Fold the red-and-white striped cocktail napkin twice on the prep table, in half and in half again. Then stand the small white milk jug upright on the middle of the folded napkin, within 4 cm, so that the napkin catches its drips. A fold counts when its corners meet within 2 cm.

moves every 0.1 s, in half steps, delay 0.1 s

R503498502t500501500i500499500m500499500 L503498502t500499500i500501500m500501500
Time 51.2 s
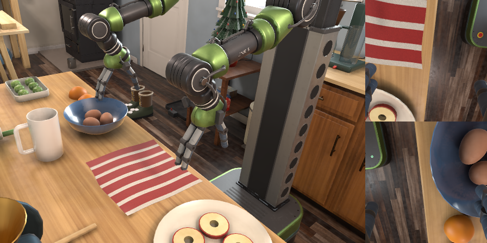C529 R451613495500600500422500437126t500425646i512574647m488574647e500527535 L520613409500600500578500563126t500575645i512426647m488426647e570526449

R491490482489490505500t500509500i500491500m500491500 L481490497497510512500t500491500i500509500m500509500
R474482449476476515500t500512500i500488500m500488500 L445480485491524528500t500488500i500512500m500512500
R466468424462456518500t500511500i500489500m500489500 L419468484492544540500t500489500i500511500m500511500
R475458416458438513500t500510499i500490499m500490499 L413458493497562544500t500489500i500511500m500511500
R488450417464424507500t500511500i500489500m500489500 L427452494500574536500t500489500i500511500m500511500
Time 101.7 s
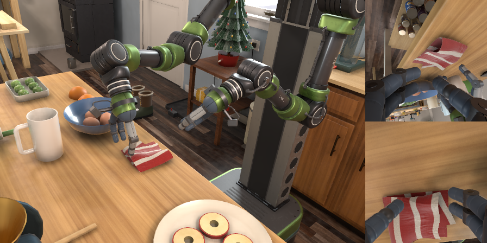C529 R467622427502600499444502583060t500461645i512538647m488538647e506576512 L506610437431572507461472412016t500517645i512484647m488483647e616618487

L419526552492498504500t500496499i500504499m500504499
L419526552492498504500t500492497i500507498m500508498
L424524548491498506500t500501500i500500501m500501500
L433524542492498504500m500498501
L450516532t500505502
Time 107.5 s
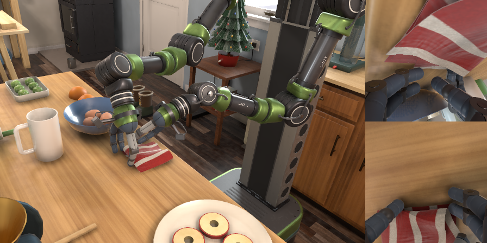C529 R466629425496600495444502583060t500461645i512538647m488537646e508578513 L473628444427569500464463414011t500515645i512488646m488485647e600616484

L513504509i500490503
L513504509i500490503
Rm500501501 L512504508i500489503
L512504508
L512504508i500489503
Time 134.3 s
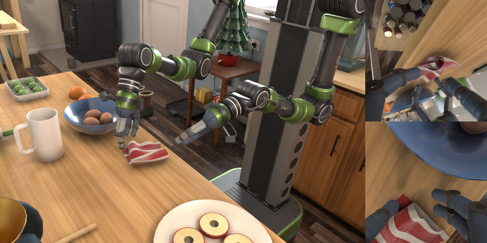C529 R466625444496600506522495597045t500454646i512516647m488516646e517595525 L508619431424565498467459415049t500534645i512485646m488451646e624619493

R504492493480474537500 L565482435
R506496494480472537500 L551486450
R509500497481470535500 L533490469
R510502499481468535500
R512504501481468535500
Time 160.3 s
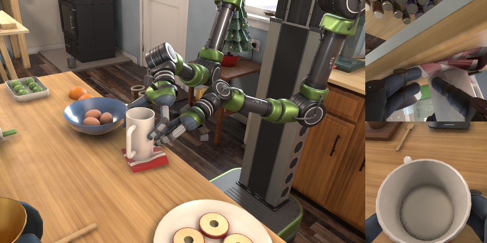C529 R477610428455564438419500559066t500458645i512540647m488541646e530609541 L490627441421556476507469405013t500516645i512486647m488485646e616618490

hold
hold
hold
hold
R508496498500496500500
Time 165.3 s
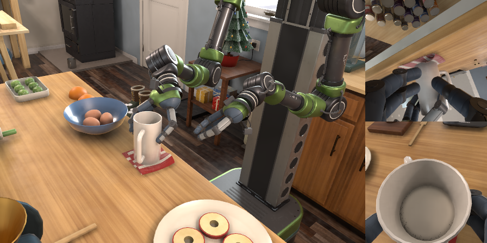C529 R482612426462564434414500550066t500458645i512541647m488541646e530609540 L522615432421557477505470405013t500516645i512485646m488485646e637617498

L585446405512522486500
L580444406512526486500
L573446412512526486500
L562454429509522487500
L547464447507518490500
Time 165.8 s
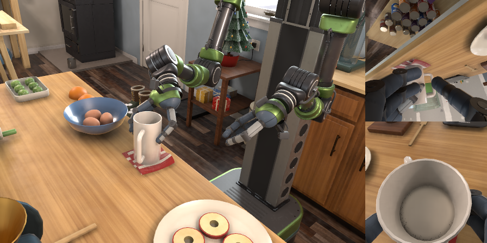C529 R482612426462564434414500550066t500458645i512541647m488541646e530609540 L538605414425565494489479403013t500516645i512485646m488485646e625618497

L530478470
hold
L505494496
hold
hold
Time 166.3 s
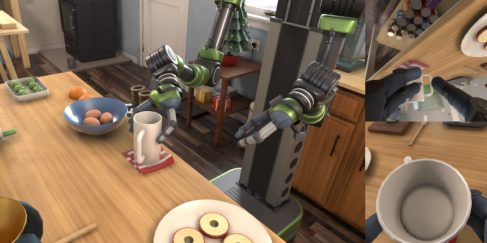C529 R482612426462564434414500550066t500458645i512541647m488541646e530609540 L543602408427568500482481403013t500516645i512485646m488485646e619618487

hold
hold
hold
L499500504
hold
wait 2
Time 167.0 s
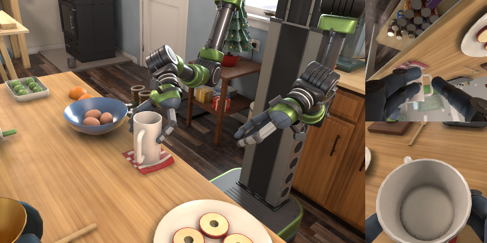C529 R482612426462564434414500550066t500458645i512541647m488541646e530609540 L543602408427568500482481403013t500516645i512485646m488485646e619618487

hold
R502500501t500510499i500492499m500492499
Rt500499500i500499500m500499500
Rt500498500i500501500m500501500
Rt500497500i500502500m500502500
Rt500497500i500503500m500503500
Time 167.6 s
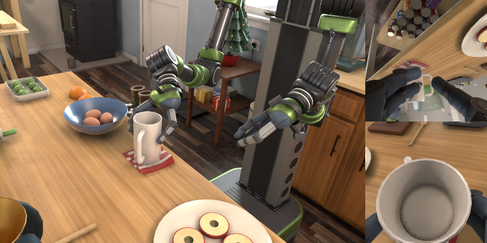C529 R482612426462564434414500550069t500456645i512542647m488543646e530609540 L543602409427568500482481403013t500516645i512485646m488485646e619618487

Rt500493500i500508500m500507500
Rt500486500i500517500m500517500
Ri500516499m500515500
Ri500508499m500507500
R501498503t500497500i500501500
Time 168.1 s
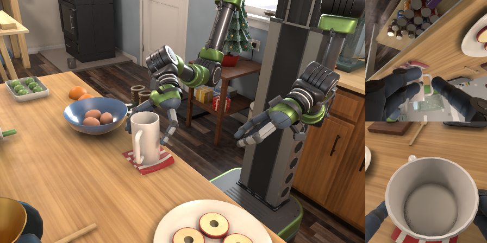C529 R482612426462564434414500550097t500444645i512558647m488558647e530609540 L543602409427568500482481403013t500516645i512485646m488485646e619618487

R503492509i500498500
R512480522
R520466535
R527456547
R531448554
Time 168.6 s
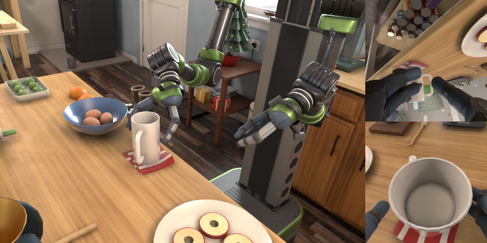C529 R484610428461564434414500550100t500441645i512558646m488559647e531609542 L543602408427568500482481403013t500516645i512485646m488485646e619618487

R534440561
R536430565
R539422567
R539412567
R538406566
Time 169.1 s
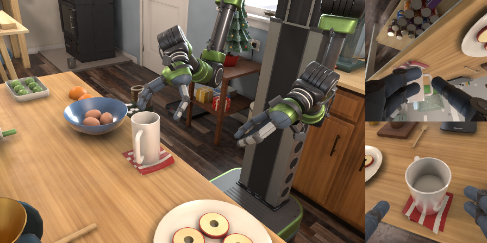C529 R490598439461564433414500550100t500441645i512558646m488559647e533612546 L543602409427568500482481403013t500516645i512485646m488485646e619618487

R533412558
R527426547
R518448531
R509470518
hold
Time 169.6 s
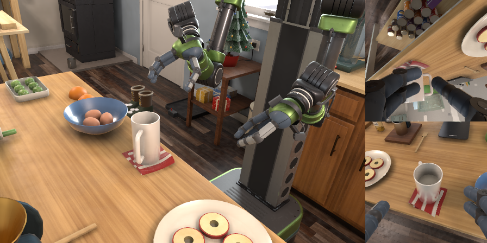C529 R496582450461564434414500550100t500441645i512558646m488559647e532611545 L543602409427568500482481403013t500516645i512485646m488485646e619618487

hold
hold
hold
hold
hold
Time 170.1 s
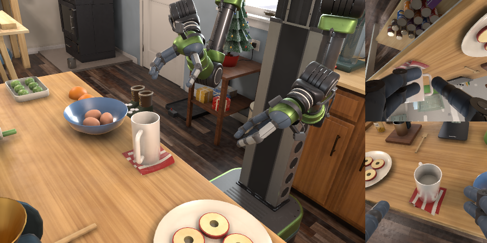C529 R497580451461564434414500550100t500441645i512558646m488559647e532611544 L543602409427568500482481403013t500516645i512485646m488485646e619618487

hold
hold
hold
hold
hold
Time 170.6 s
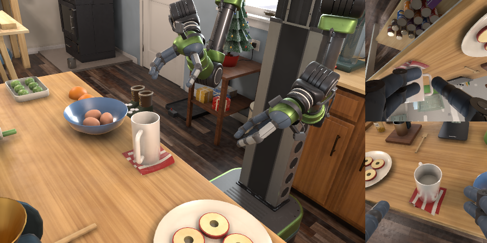C529 R497580451461564434414500550100t500441645i512558646m488559647e532611544 L543602409427568500482481403013t500516645i512485646m488485646e619618487

done
